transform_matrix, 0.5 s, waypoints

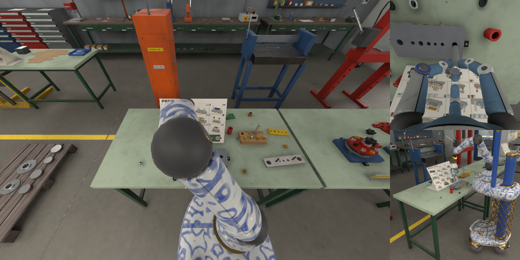R 417 189 1021, 0 0 -100, 46 89 0, 13, tips 0 -15 146, 13 7 146, -13 7 146. Base. Head 0 50. Camera 18 151 1604, 65 0 -76, 0 -100 0
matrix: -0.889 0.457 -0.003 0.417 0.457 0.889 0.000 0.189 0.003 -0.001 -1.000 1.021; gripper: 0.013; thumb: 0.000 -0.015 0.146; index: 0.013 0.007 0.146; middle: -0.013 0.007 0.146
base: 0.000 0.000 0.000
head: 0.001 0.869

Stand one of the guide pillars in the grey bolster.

matrix: -0.890 0.456 -0.003 0.415 0.456 0.890 -0.007 0.188 -0.001 -0.007 -1.000 1.013; gripper: 0.000; thumb: 0.000 0.007 0.133; index: -0.013 -0.008 0.126; middle: 0.013 -0.008 0.127
head: -0.001 0.869
